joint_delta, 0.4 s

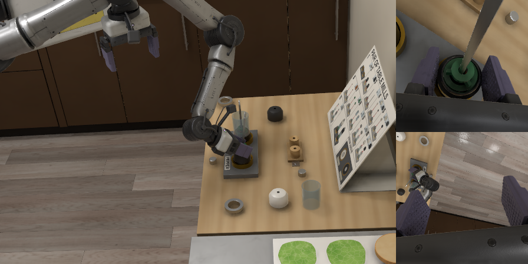R joints 94 8 -73 82 -88 108 -105, 524 34 1463, 0 0 -100, 0 -100 0, 94. L joints 9 44 -66 92 -10 -95 -29, 301 406 910, 24 76 -60, 97 -16 19, 55. Torso joints 637. Base. Camera 1762 -337 2127, -76 31 -57, 44 89 -11

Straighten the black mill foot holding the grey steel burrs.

L527466478465492412432490 B500500500
